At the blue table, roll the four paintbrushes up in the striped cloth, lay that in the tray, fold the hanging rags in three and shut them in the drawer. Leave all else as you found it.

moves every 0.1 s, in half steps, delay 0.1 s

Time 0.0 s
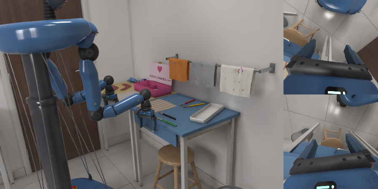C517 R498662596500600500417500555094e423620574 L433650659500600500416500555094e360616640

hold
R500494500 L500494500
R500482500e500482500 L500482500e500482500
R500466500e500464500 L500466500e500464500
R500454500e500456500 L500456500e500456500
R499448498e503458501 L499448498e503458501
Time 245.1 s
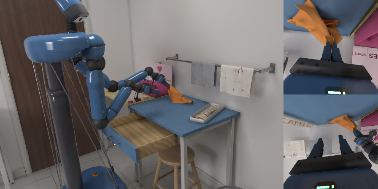C517 R519619656577542547445508583051e425638581 L548626732570566528463500593009e434612694

L484438475501494497500
L482440476501494497500
L483444477501494497500
L485446476502494499500
L483448477502494499500
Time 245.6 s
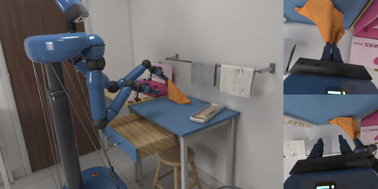C517 R519619656577542547445508583051e425638581 L544611726570564532458500591009e435612691

L482450476
L481452477500496500500
L481454477500494500500
L482456476501494497500
L481456477
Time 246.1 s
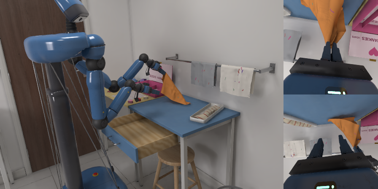C517 R519619656577542547445508583051e425638581 L539596719569563537453500588009e438610687

L480454475502496499500
L478456473
L478458473500496500500
L478460473500494500500
L479464478
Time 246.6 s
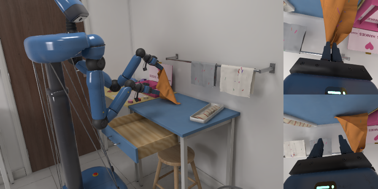C517 R519619656577542547445508583051e425638581 L533583711568562540450500586009e441607683

L487478487500498500500
hold
L500500500
L500500500
hold
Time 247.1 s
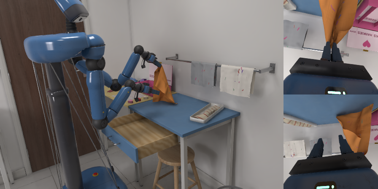C517 R519619656577542547445508583051e425638581 L531580709567562541448500586009e442606682

R500492500e500492500 L500492500e500494500
R500476500e500478500 L500476500e500480500
R500462500e501464502 L500460500e500464500
R499452498e504458502 L497452499e502456499
R499448498e505458504 L497450499e503456501
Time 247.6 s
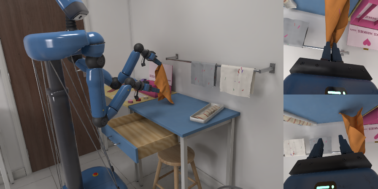C517 R519613656577542547445508583051e426631582 L531573709567562541448500586009e442599682

R500454500e502460503 L500454500e502458499
R500460500e500460500 L500458500e500460500
R500468500e495460496 L500468500e494466499
R498482501e494470494 L500482500e492480498
R498496501
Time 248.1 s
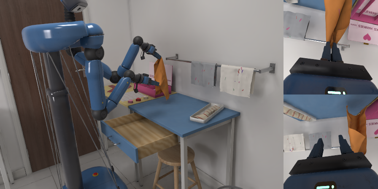C517 R519602656577542547445508583051e426622582 L531563709567562541448500586009e442589682

L500500500
hold
hold
hold
hold
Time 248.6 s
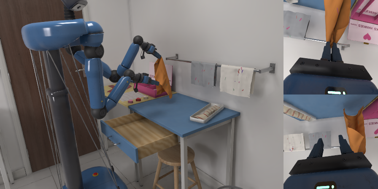C517 R519602656577542547445508583051e425621582 L531562709567562541448500586009e442589682

hold
hold
hold
hold
hold
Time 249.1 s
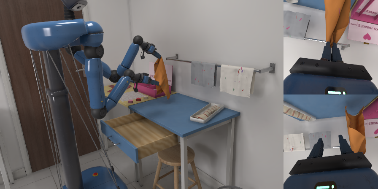C517 R519602656577542547445508583051e425620582 L531562709567562541448500586009e442589682

hold
hold
hold
hold
hold
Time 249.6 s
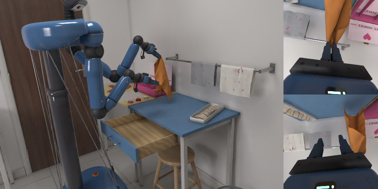C517 R519602656577542547445508583051e425620582 L531562709567562541448500586009e442589682

hold
hold
hold
hold
hold
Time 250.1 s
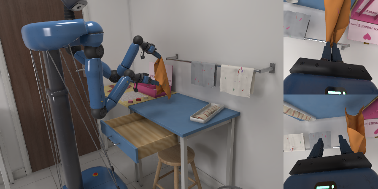C517 R519602656577542547445508583051e425620582 L531562709567562541448500586009e442589682

hold
hold
hold
hold
hold
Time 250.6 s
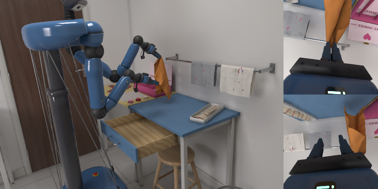C517 R519602656577542547445508583051e425620582 L531562709567562541448500586009e442589682

hold
hold
hold
hold
hold
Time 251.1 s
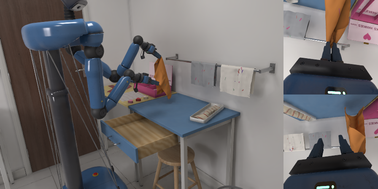C517 R519602656577542547445508583051e425620582 L531562709567562541448500586009e442589682

hold
hold
hold
hold
hold
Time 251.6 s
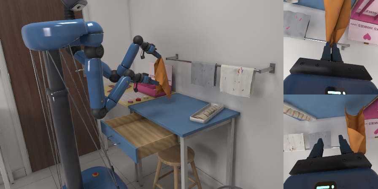C517 R519602656577542547445508583051e425620582 L531562709567562541448500586009e442589682

hold
hold
hold
hold
hold
hold
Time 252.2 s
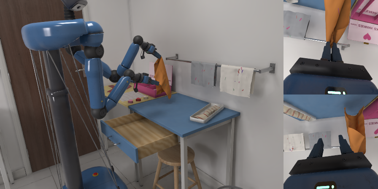C517 R519602656577542547445508583051e425620582 L531562709567562541448500586009e442589682

hold
hold
hold
hold
hold
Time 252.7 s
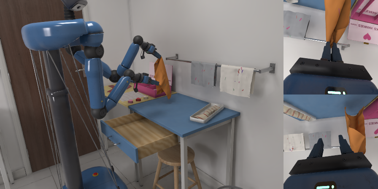C517 R519602656577542547445508583051e425620582 L531562709567562541448500586009e442589682

hold
hold
hold
R498498501502498499500 L500500500499496498500
R499496503506498498500 L500500500498490497500
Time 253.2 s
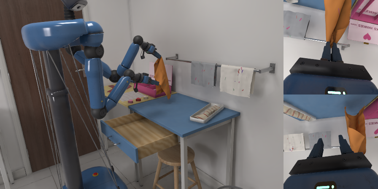C517 R518602656577542548445508583051e425620581 L531562709567562541447501585009e442589682

R498496504506498498500 L499498498498488497500
R498496504505496497500 L499498498498486497500
R498496504505496497500 L499500498498486497500
R497496507506496498500 L500500500496484498500
R497494507506496498500 L500498500496482498500
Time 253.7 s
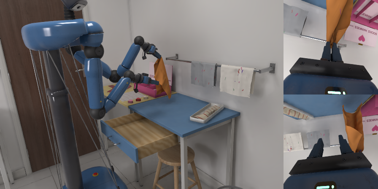C517 R518601657577538552442505582051e424620580 L531562709564561548438504578009e442588679

R497496507505498497500 L500498500498480497500
R497496507505498497500 L500500500498478497500
R497496507504496500500 L498500501497478495500
R498494508504496500500 L499498498497476495500
R498494508503496498500 L499498498497474495500
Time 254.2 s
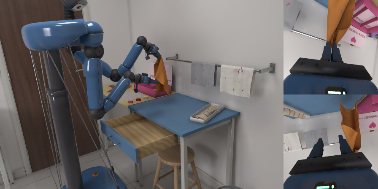C517 R517600660575534556440501580051e423620579 L531562709554560559422509561009e445585675

R498496508503496498500 L500498500496474493500
R498496508503496498500 L500500500496474493500
R496494509 L500500500497474495500
R496494509502496499500 L500500500497474495500
R496494509502496499500 L497500499497472495500
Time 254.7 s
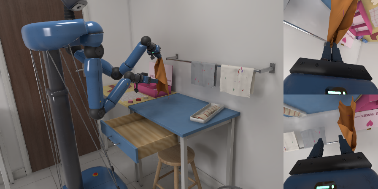C517 R517598662574531560437500578051e423620580 L531562709541560569409516539009e448581672

R498494508502496499500 L499498498496472493500
R499494510502496499500 L500498500496474493500
R501494513502496499500 L500498500497474495500
R501492516502496499500 L500500500497474495500
R500492514502496499500 L498500501497474495500
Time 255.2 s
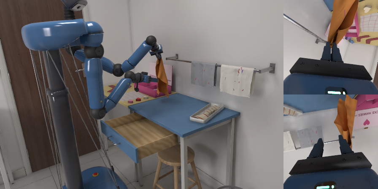C517 R517597665572529563434500575051e425620581 L531562709525560576404522514009e452574670

R501492516500496500500 L498500501498476494500
R501492516499496498500 L499498498498478494500
R502492518502496499500 L499498498497480495500
R502492518502496499500 L500500500497480495500
R503492519500496500500 L500500500500482496500
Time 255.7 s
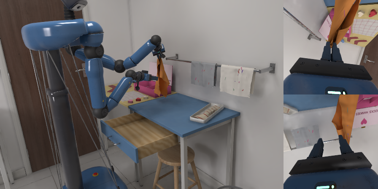C517 R517595670570528566432500573051e427621584 L531562709512561578404527494009e455568669

R505492518500496500500 L500500500500484496500
R505490518502496499500 L500498500498486497500
R504490521502496499500 L498498501498486497500
R504490521499496498500 L498498501500488496500
R503492519499496498500 L500500500501490497500
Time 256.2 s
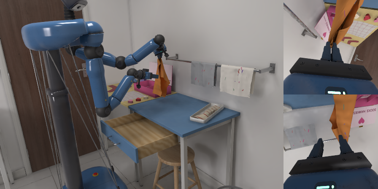C517 R518592676567528568429500570051e432621588 L531562709502561579407531478009e458561669

R501494513
hold
hold
hold
hold
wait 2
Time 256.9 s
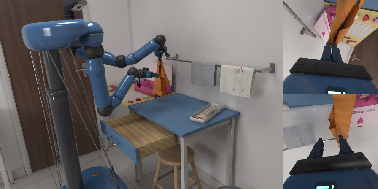C517 R518592678567527569428500569051e433620590 L531562709501561579408532476009e458560669

hold
hold
hold
hold
R499502503500504500497 L500500500502502506500
R497504507502508499500 L500500500501504513500
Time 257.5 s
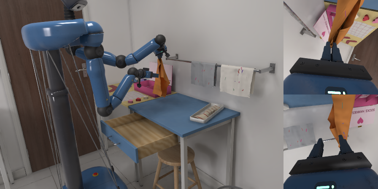C517 R518592678568527568429500570051e433620590 L531562709500561579407530477009e458559669

R496506509503510498500 L499498498502506518500
R496506509503512498500 L497498499500506519500
R496504509501512497500 L499498498502506518500
R496502509501510497500 L500500500502506518500
R498504508503510498500 L500500500502506518500
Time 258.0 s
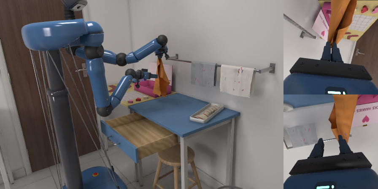C517 R518593680575525561437500577048e432620590 L531562709494559580402513483009e460555669

R498504508503512498497 L500498500502506518500
R496504509501512497500 L500500500502506518500
R496506509501510497500 L500500500502506518500
R496506509502510499500 L500498500502506518500
R495504508502510499500 L499498498501506516500
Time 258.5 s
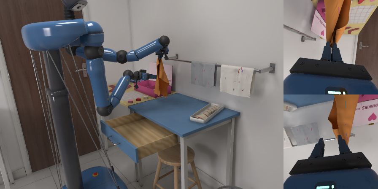C517 R517595683582522553445500584045e433620591 L531562709488557582401496488009e461550668

R498502504502506499500
L499500498499500503500
R500498500
hold
hold
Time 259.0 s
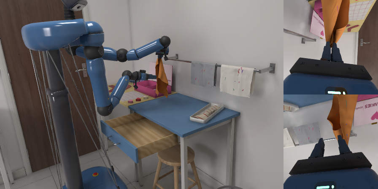C517 R517595683583521551448499585045e433620592 L531562709487556582401492489009e461549668

hold
hold
L498498501
hold
hold
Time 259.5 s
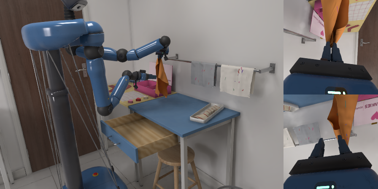C517 R517595683583521551447500585045e433620592 L530562709487556582401492489009e461549668

L500500500
hold
hold
hold
hold
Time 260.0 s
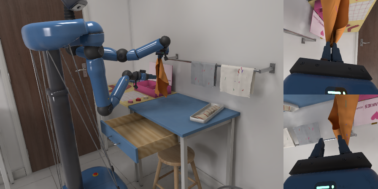C517 R517595683583521551447500585045e433620592 L531562709487556582401492489009e461549668

hold
hold
hold
hold
R499506479493500500500 L503500501500508500500
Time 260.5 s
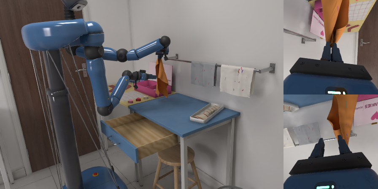C517 R517595683583521551447500585045e433620592 L531562709487556582401492489009e461549668

R500512460486500500500 L504500500499516498500
R502514451486498500500 L506498498501518497500
R502514451484498501500 L506498498501518497500
R501514452483498499500 L507500500499520498500
R503512456483496499500 L509502499499520498500
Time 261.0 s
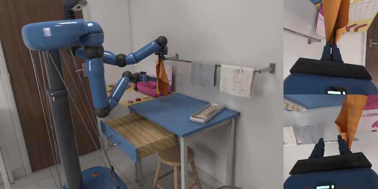C517 R517599672582527549446511584045e430621586 L532562709500557582400494505009e459558668

R505512456482494502500 L510502501499520498500
R505512456482494502500 L512500500499520498500
R505514459482496502500 L512502500499520498500
R509514461482496502500 L511502498499520498500
R511512462482494502500 L512502500499520498500
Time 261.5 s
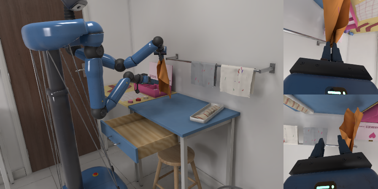C517 R519602660580537548442524578045e425620581 L535563709517558580403495524009e456566669

R514512465482494502500 L513500501499522498500
R513512468481492503500 L514502500497524499500
R516510469481492503500 L516502499497524499500
R516510469481492503500 L521502499499526498500
R516512469481492503500 L524504497499530498500
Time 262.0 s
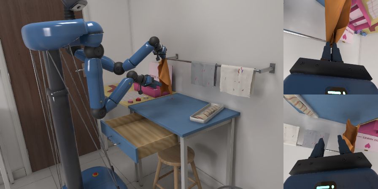C517 R523606650575548546435537566045e425621583 L540564709537559572412497548009e452573671

R516512469479490504500 L524504497498532501500
R515512472479488504500 L527504497497532499500
R515510472480488506500 L528506499497532499500
R515510472478488507500 L527506497497532499500
R515510472478486507500 L526504496497530499500
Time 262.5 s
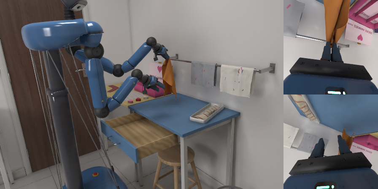C517 R528609642567560543427546550045e431621586 L548565708557560556431499572009e450577676

R515512472478484507500 L524508497497526499500
R515512472478484507500 L521508496497522499500
R515510472477484508500 L518508498500518500500
R515510472477484508500 L512508497500514500500
R514510474477482508500 L508510497497508499500
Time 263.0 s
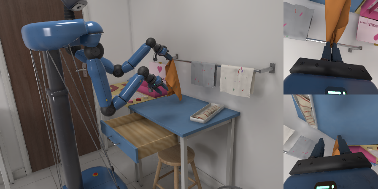C517 R532613634556573539417549526045e441620590 L553568707567561542447500585009e449579680

R513510475475482509500 L503510498499504498500
R513510475475482509500 L498512497
R513510475476480511500 L494516494
R514508474476480511500 L492520495
R513508475473480510500 L492522495
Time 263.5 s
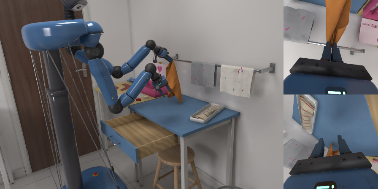C517 R536616627542586529411545498045e453617592 L553572706568561541448500586009e447582680

R510508479475480509500 L491522494
R507504489485488507500 L489524493
L487526491
L484528489
L480528487
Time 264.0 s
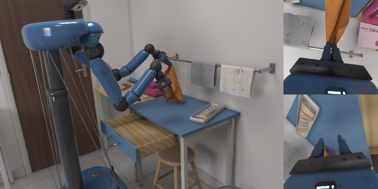C517 R538617624536591522409539485045e459615594 L550579704568561541448500586009e444586679

L479530485
L476532484
L472534485
L469536482
L468538480
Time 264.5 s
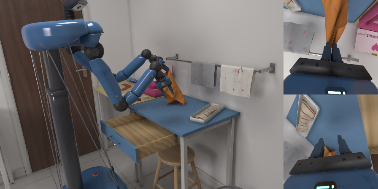C517 R538617624536591522409540485045e459615594 L543589699568561541448500586009e435596676

L464540478
L462540477
L459542476
L458544475
L455546474
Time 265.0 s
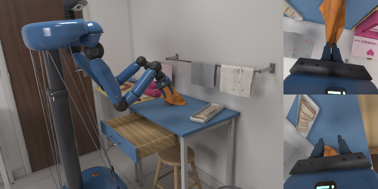C517 R538617624536591522409540485045e459615594 L532601692568561541448501586009e423605673

L454548472
L455546474
L472526485
L491508496
hold
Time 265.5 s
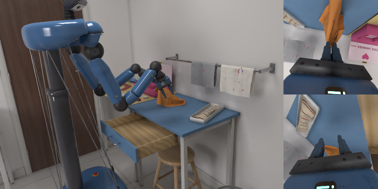C517 R538617624536591522409540485045e459615594 L523609687568561541448501586009e413611672

hold
hold
hold
hold
hold
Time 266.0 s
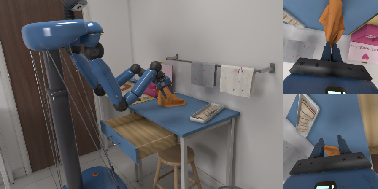C517 R538617624536591522409540485045e459615594 L523610687568561541448500586009e413611672

hold
hold
hold
hold
hold
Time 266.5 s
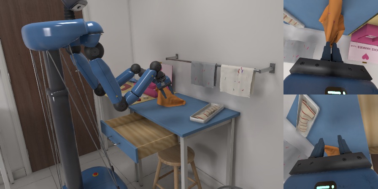C517 R538617624536591522409540485045e459615594 L523610687568561541448500586009e413611672

hold
L494482499501500502500
L488464496499500503500
L484460494
L482464495
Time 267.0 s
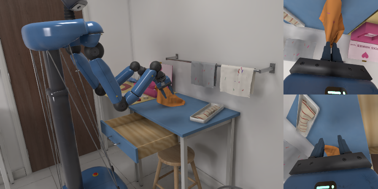C517 R538617624536591522409540485045e459615594 L521604686567562541448500586009e415610671

L481466496
L478470495
L477476493
L474480493
L471482492
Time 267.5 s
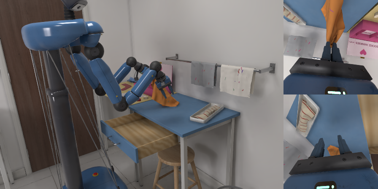C517 R538617624536591522409540485045e459615594 L515596685567562541448500586009e414610670

L468484490502500499500
L466486488
L464488487502500496500
L459490488
L458492486502498496500
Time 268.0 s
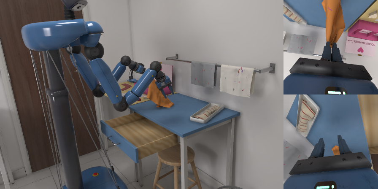C517 R538617624536591522409540485045e459615594 L506593682569560541449500586009e410612669

L459494488
L461496487503500498500
L464500487
L464502487501500497500
L464506487
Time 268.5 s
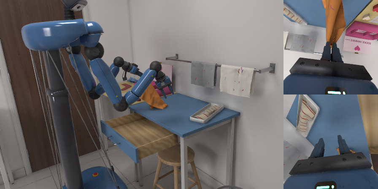C517 R538617624536591522409540485045e459615594 L494592677570557543448500586009e400616669

L465510486
L466516488
L466518488
L466520488502500499500
L469522489
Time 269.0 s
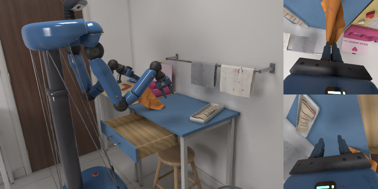C517 R538617624536591522409540485045e459615594 L486595674570557543448500586009e392618669

L481514493
hold
L500500500
hold
hold
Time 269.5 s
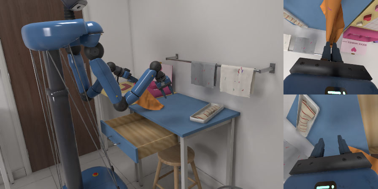C517 R538617624536591522409540485045e459615594 L482598673571556543448499586009e387619671

hold
hold
hold
hold
hold
